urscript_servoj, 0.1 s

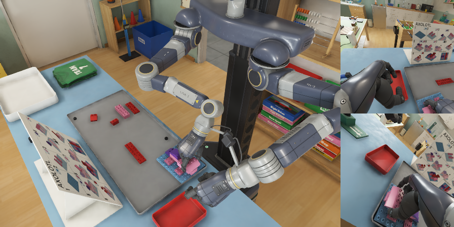R joints -19 80 -93 80 43 -91 99, 410 179 836, 0 -1 -100, 100 4 0, 39, tips 15 10 124, 15 82 125, 7 45 63, -10 42 56, -22 41 51. L joints 79 98 -102 88 140 -42 4, 513 304 950, -4 -68 -73, -99 -5 10, 15, tips 17 -26 107, 17 -67 108, 6 -44 74, -10 -40 66, -22 -39 59. Torso joints 500. Base. Camera 831 625 1649, -45 -60 -67, -78 63 -4
servoj([-0.3356, 1.3875, -1.6284, 1.3962, 0.7564, -1.5908, 1.7285]) # right
rq_move(152) # right
set_thumb([0.015, 0.010, 0.124]) # right
set_index([0.015, 0.082, 0.125]) # right
set_middle([0.007, 0.045, 0.063]) # right
set_ring([-0.010, 0.042, 0.056]) # right
set_little([-0.022, 0.041, 0.051]) # right
servoj([1.3854, 1.7133, -1.7808, 1.5412, 2.4450, -0.7295, 0.0730]) # left
rq_move(216) # left
set_thumb([0.017, -0.026, 0.107]) # left
set_index([0.017, -0.067, 0.108]) # left
set_middle([0.006, -0.044, 0.074]) # left
set_ring([-0.010, -0.040, 0.066]) # left
set_little([-0.022, -0.039, 0.059]) # left
set_torso([0.500])
set_base([0.000, 0.000, 0.0000])

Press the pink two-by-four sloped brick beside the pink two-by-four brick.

servoj([-0.3347, 1.3861, -1.6293, 1.3987, 0.7554, -1.5916, 1.7304]) # right
rq_move(192) # right
set_thumb([0.017, 0.036, 0.120]) # right
set_index([0.018, 0.057, 0.121]) # right
set_ring([-0.010, 0.043, 0.056]) # right
set_little([-0.021, 0.041, 0.051]) # right
rq_move(215) # left
set_thumb([0.017, -0.025, 0.107]) # left
set_index([0.017, -0.068, 0.108]) # left
set_ring([-0.010, -0.040, 0.065]) # left
set_little([-0.021, -0.039, 0.059]) # left
set_base([0.000, 0.000, -0.0001])
